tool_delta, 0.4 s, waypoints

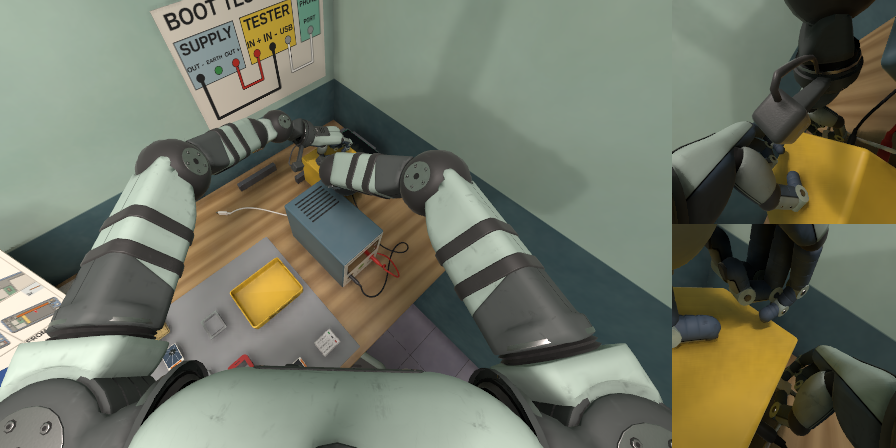R 64 631 520, -13 93 33, 76 -13 64, 3, tips 10 28 89, 15 49 93, 5 38 53, -8 36 47. L 3 565 544, 25 95 18, -91 30 -30, 18, tips 15 -17 89, 14 -59 91, 5 -36 63, -9 -34 55. Base. Head 1 60. Camera 1469, 0 87 50, 100 0 0

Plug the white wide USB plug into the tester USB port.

R496502499501499498497t508522487i506476480m500500501r500499501 L502504505501501499504t504503501i500499500m500500500r500500500 B500500500 E500499
